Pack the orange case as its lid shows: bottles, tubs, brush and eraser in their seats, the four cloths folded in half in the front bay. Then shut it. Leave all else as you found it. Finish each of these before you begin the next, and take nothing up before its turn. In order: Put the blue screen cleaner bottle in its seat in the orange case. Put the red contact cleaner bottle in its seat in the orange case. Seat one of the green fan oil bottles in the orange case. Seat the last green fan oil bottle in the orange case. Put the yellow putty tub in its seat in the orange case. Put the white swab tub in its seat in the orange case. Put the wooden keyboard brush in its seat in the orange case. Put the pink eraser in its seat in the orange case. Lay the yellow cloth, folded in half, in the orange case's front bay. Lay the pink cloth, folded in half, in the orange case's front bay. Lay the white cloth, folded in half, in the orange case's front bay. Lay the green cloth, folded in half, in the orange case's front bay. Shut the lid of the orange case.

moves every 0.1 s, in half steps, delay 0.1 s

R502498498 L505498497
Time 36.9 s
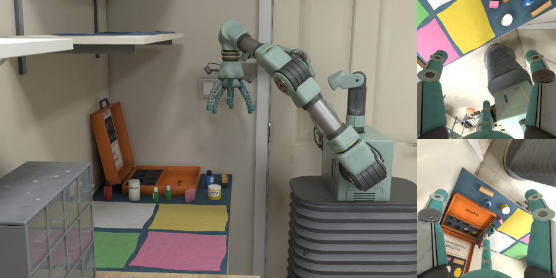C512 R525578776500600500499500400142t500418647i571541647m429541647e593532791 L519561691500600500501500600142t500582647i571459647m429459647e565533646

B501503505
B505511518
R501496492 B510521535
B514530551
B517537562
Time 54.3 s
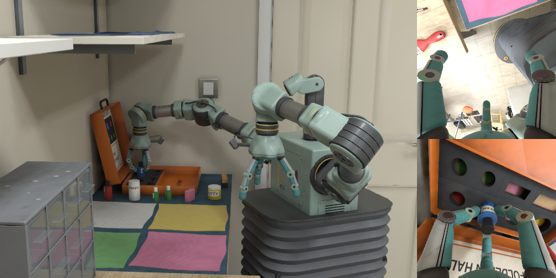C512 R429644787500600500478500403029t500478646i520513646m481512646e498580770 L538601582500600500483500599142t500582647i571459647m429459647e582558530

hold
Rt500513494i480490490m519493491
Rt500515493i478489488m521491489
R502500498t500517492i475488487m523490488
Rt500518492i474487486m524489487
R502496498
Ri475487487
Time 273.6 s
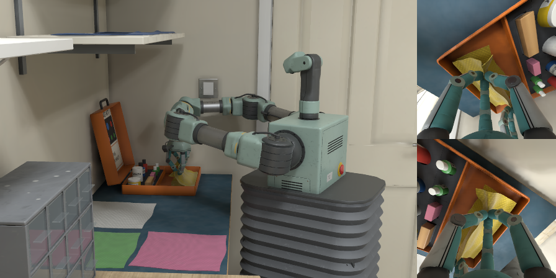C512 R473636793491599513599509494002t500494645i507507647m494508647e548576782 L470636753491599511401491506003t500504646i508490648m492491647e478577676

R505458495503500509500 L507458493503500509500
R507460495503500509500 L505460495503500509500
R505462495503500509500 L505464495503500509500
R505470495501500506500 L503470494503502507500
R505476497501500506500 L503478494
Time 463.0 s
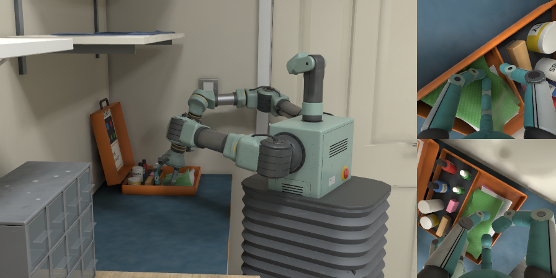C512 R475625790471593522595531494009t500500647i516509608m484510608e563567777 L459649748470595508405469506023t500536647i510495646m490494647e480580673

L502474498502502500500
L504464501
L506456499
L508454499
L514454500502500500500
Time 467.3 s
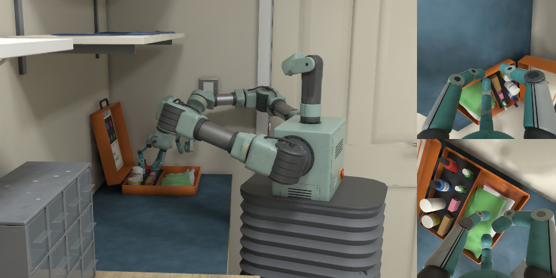C512 R473625788471593522595531495009t500500647i516509608m484510608e561568781 L448623717469594513406471485023t500535647i510494646m490494647e477564639

R573498560500514498500 B499505525
R573496560500514500500 B499505525
R571496559500512500500 B499505525
R571496557500512500500 B500505525
R569498557502512500500 B500505524
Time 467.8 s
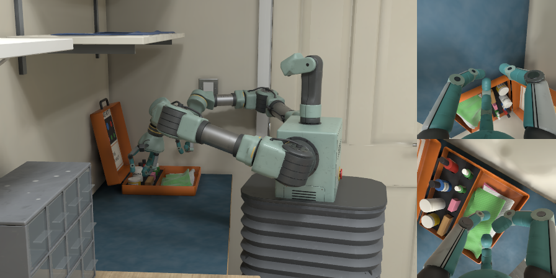C512 R474625789471593522595531495009t500500647i516509608m484510608e562570782 L442623701468594510407471476023t500535647i510494646m490494647e477564626

R567498557502512500500 B499505523
R565496554500512500500 B499505523
R566494552500512500500 B499505522
R562496550500512500500 B499504521
R558496549500512500500 B499504520
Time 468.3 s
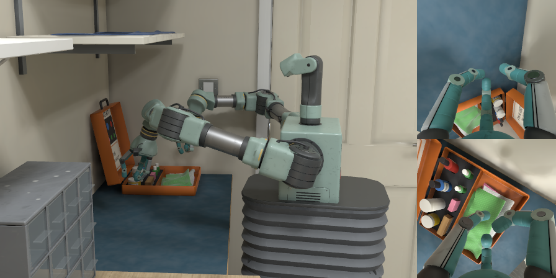C512 R474625789471593522595531495009t500500647i516509608m484510608e562572781 L437623686467594507410471469023t500535647i510494646m490494647e479564614

R557498547500512498500 B500504520
R553498544500510498500 B500504518
R548496539500508500500 B499503517
R546496537500508500500 B499503515
R545496534500508500500 B500503514
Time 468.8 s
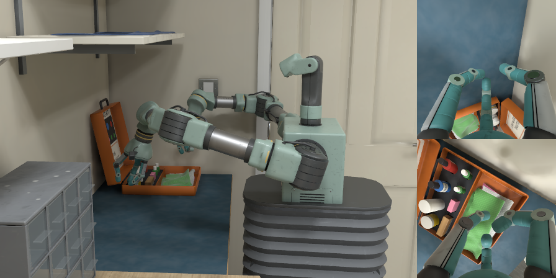C512 R474625789471593522595531494009t500500647i516509608m484510608e562575781 L433623672467594505412471462023t500535647i510494646m490494647e481564603

R539496531502508500500 B500503513
R532496526 B499502511
R529496521500506500500 B499502509
R527496519 B500502508
R522498514500504500500 B500501506
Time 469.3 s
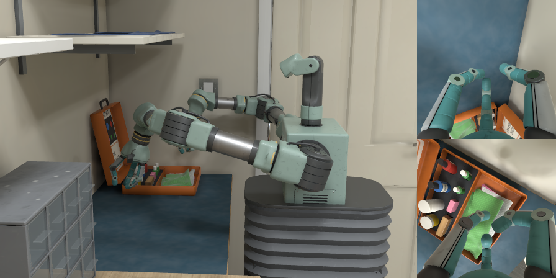C512 R475625790471593522595531494009t500500647i516509608m484510608e562577780 L432623665466594503414471458023t500535647i510494646m490494647e482564599

R515496509 B500500504
R511498506
B500501501
hold
hold
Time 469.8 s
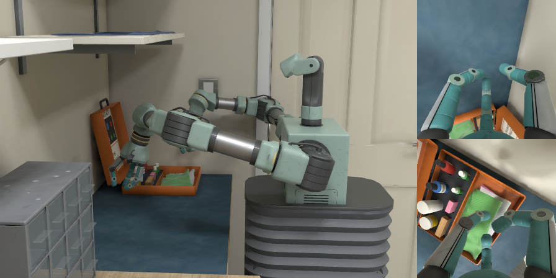C512 R475625790471593522595531494009t500500647i516509608m484510608e563578780 L432623663466594503414471457023t500535647i510494646m490494647e483564597

hold
hold
Rt500501499i497498501m503498502
Rt500491502i494497502m506497502
Rt500489503i494497502m506497502
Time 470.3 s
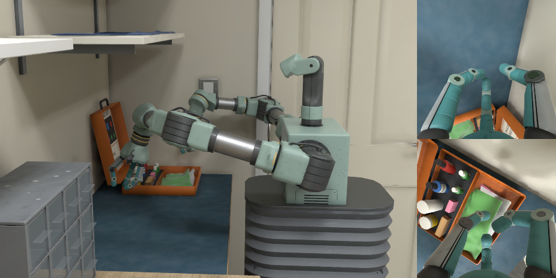C512 R475625790471593522595531494009t500500647i516509608m484509608e563578780 L432623663466594503415471457023t500535647i510494646m490494647e483564597

Rt500489502i494497502m506497502
Rt500489502i494496502m506496502
Rt500489501i494496501m506496501
Rt500489501i494496501m506496501
Rt500489501i494497501m507497501
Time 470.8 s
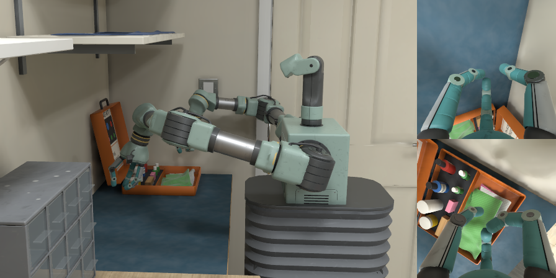C512 R475625790471593522595531494008t500483650i508504612m491504614e563578780 L432623663466594503415471457023t500535647i510494646m490494647e483564597

Rt500489500i493497501m507498501
Rt500489500i493498501m507498501
Ri492498501m507498501
Rt500497499i493499501m507499501
Rt500500499i494500502m506499502
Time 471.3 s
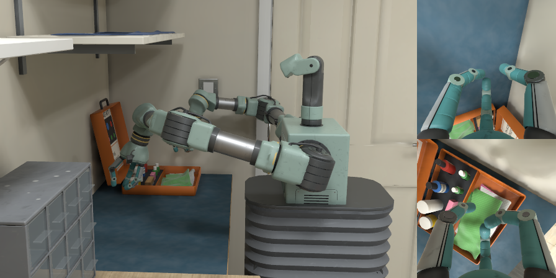C512 R475625790471593522595531494016t500467650i507501620m492502621e563578780 L432623663466594503415471457023t500535647i510494646m490494647e483564597

Rt500501499i495500502m506500502
Rt500499500i498502504m503501504
Rt500488502i511509516m489509515
Rt500470502i532521524m468520523
Rt500460499i557534518m443534518
Rt500467496m452528508
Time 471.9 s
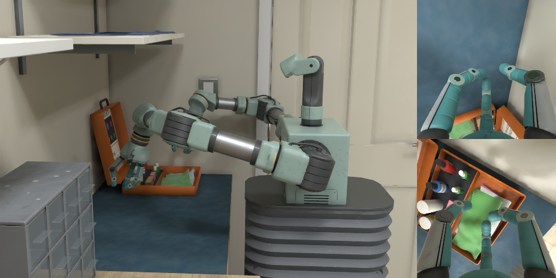C512 R475625790471593522595531494039t500455652i516509641m483509641e563578780 L432623663466594503415471457023t500535647i510494646m490494647e483564597

Rt500479495i532519498m468519498
Rt500489496i517510495m483510495
Rt500494498
Rt500498499i506503498
Rt500498500
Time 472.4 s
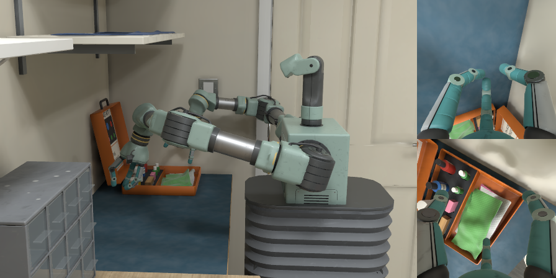C512 R475625790471593522595531494142t500418647i568540647m431540647e563578780 L432623663466594503415471457023t500535647i510494646m490494647e483564597

Rt500499500
Rt500506500i496498500m504498500
R499490496500500502500t500513500i489494500m510494500
R493484495499500504500t500512500i489494500m510494500
R483474493498498510500t500510500i490494500m509495500
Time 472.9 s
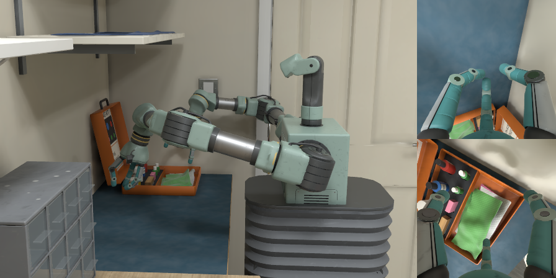C512 R475625790471593522595531494137t500424647i566538647m434538647e563578780 L432623663466594503415471457023t500535647i510494646m490494647e483564597

R475466491500498514500t500507500i490494500m509495500
R470458488499498516500t500505500i490494500m510494500
R466452488499498518500t500505500i490494500m510494500
R464450487499496518500t500506500i490494500m510494500
R464448487498496520500t500508500i490494500m510494500
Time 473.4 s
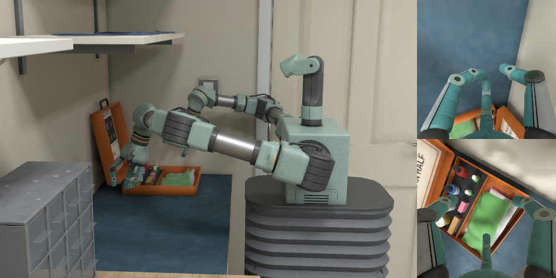C512 R469617788462590521591540495102t500437647i549528647m450529647e561577779 L432623663466594503415471457023t500535647i510494646m490494647e483564597

R464450487497496518500t500508500i490494500m510494500
R464450487496496520500t500509500i490494500m510494500
R464450487498496520500t500509500i490494500m510494500
R464450487498498520500t500509500i489494500m511494500
R462450487498498520500t500510500i489494500m511494500
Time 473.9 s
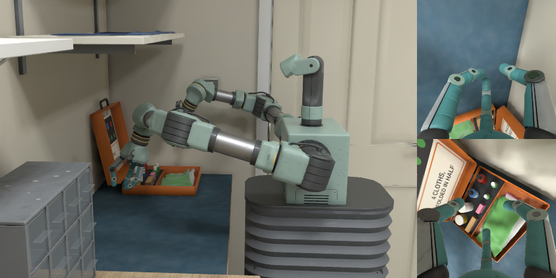C512 R461609787451585519586551496074t500449647i536521647m463521647e559575779 L432623663466594503415471457023t500535647i510494646m490494647e483564597

R462450487499498518500t500512500i489494500m511494500
R462450487499496518500t500512500i489494500m511494500
R464450487499496518500t500513500i495497500m505497500
R464450487496496520500t500513500i495497500m505497500
R464450487496496520500t500513500m503498500
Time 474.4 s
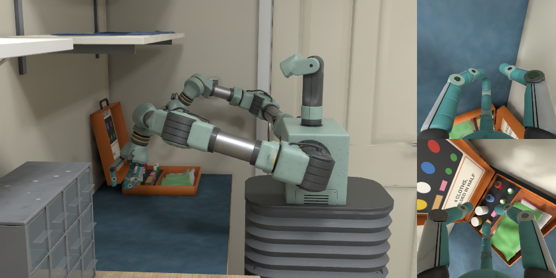C512 R452598784439577516578563497038t500468647i521512647m478513647e555573778 L432623663466594503415471457023t500535647i510494646m490494647e483564597

R464450487498496520500t500505498i491495497m510494497
R464450487498498520500t500503500i499499500m502499500
R462450487498498520500t500502500
R462450487498498520500m497502501
R462452485498496520500
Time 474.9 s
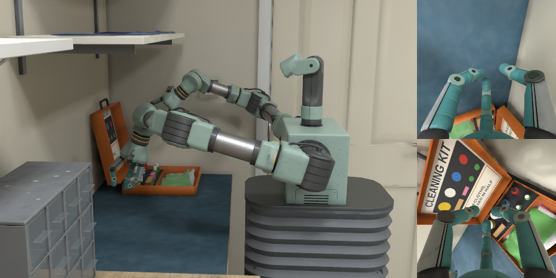C512 R444589783429569514570572498025t500477647i517510646m483510646e553572777 L432623663466594503415471457023t500535647i510494646m490494647e483564597

R464452487498496520500e479484490
R464452487499496518500e473488489
R464450487499498518500e476486488
R464450487496498520500e472492489
R462450487496496520500
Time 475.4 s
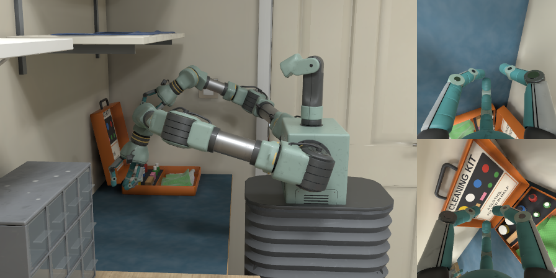C512 R436580780420560511560580498027t500478647i518510647m482511647e549570775 L432623663466594503415471457023t500535647i510494646m490494647e483564597

R462448487496496520500
R464450487498496520500
R464450485498498520500
R464452487498498520500
R464452487499498518500
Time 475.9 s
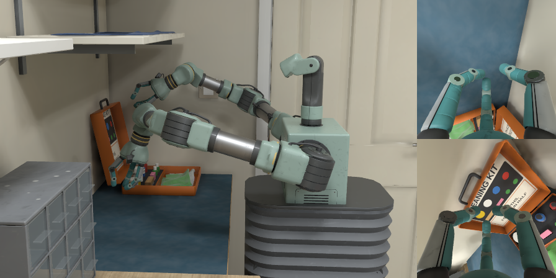C512 R426569778412547508547588498027t500478647i518510647m482511647e543568772 L432623663466594503415471457023t500535647i510494646m490494647e483564597

R468456488499496516500
R473466489500498514500
R481474491498498510500
R491484494499500506500
R499488496499500504500
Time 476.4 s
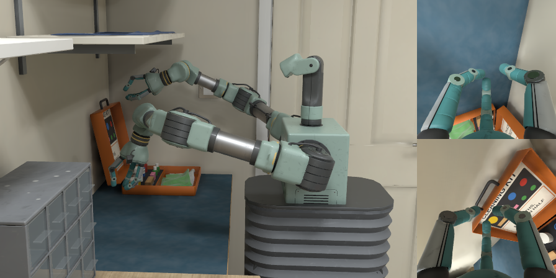C512 R420562777408539506539592498027t500478647i518510647m482511647e539567770 L432623663466594503415471457023t500535647i510494646m490494647e483564597

hold
hold
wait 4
R503496494
hold
hold
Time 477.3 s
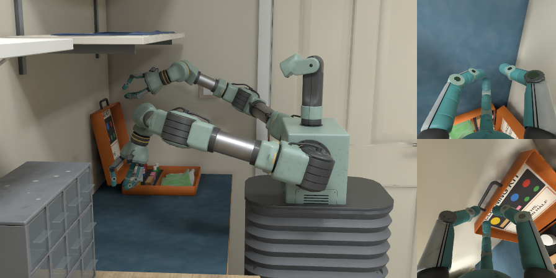C512 R420561776408538506537593497027t500478647i518510647m482511647e539567770 L432623663466594503415471457023t500535647i510494646m490494647e483564597

hold
R496498497i499500500m501499500
R490500498500500498500t500504499i495497498m505497498
R478504498501500496500t500502500i498499500m502499500
R466508498501500494500t500503499i496498498m504498498
R458512499499500492500t500500501i501501501m499501501
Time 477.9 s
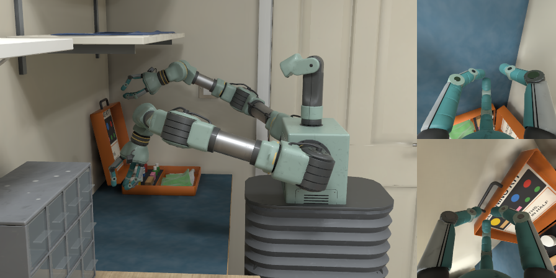C512 R417562776408539506539592497021t500481646i516509646m484509646e537567769 L432623663466594503415471457023t500535647i510494646m490494647e483564597

R453514500500500490500
R451514501500500490500t500499500i502501501m498501501
R451512501500500490500
R453512500501500492500
R458512499501500492500
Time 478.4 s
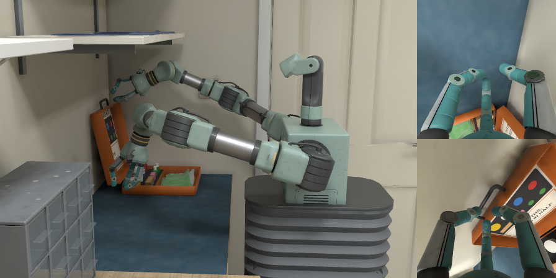C512 R407565777411545505545589497023t500481646i517510647m483510647e526564761 L432623663466594503415471457023t500535647i510494646m490494647e483564597

R466508498501500494500
R476504498
R489502496
R499500496500502498500
hold
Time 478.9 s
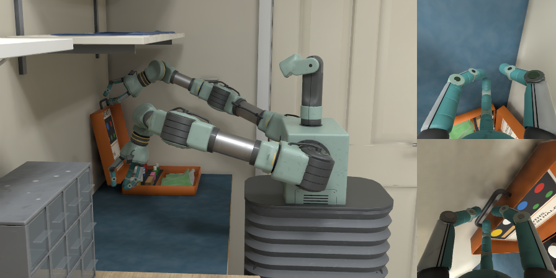C512 R400568778413548505548588498023t500480646i517510647m483510647e515563751 L432623662466594503415471457023t500535647i510494646m490494647e483564597

hold
hold
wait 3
R507498493
hold
hold
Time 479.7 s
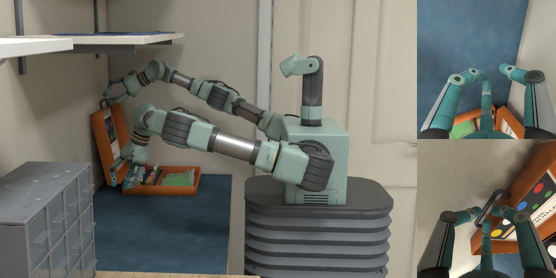C512 R400568778413549506549587497023t500480646i517510647m483510647e514562750 L432623663466594503415471457023t500535647i510494646m490494647e483564597

hold
R507496495
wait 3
R505498495
R503498494
R501500496502502500500
R499502496502504500500
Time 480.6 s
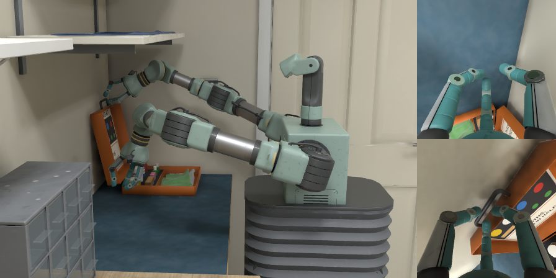C512 R400568778413549506549587497023t500480646i517510647m483510647e515562751 L432623663466594503415471457023t500535647i510494646m490494647e483564597

R497502495504506501500
R497502493504506501500
R497502493504506501500
R497502493504506501500
R497502493504506501500
